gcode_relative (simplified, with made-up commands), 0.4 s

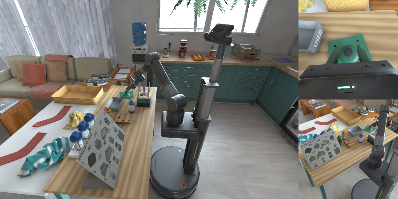R 576 -471 74, 76 7 -65, 9 -100 0, 50. Base. Camera 203 939 876, 7 -84 -55, -100 -8 0

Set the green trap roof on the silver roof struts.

G91 G1 X7.0 Y1.7 Z-32.3 A0.5 B-0.2 C0.0 S49.9
